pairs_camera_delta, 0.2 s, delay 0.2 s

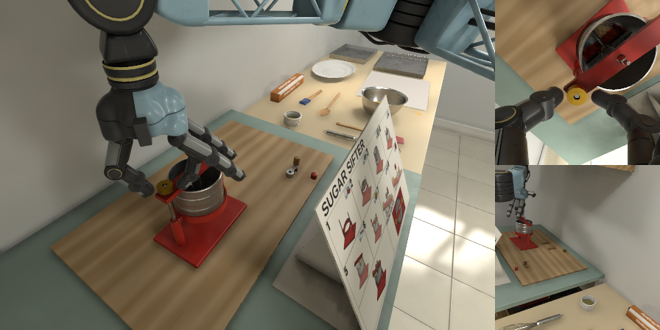R -143 30 428, -1 77 64, 96 -18 23, 37, tips 0 -31 176, 30 125 157, 0 29 178, -30 124 157. Camera 510, 1 -77 -64

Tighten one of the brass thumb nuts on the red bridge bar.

position x=+0 y=-1 z=+0 rotation rx=+0.1 ry=+0.2 rz=+0.3 grip=-5 thumb thumb_x=+0 thumb_y=+4 thumb_z=+0 index index_x=+0 index_y=+0 index_z=+0 middle middle_x=+0 middle_y=-4 middle_z=+0 ring ring_x=+0 ring_y=+0 ring_z=+1
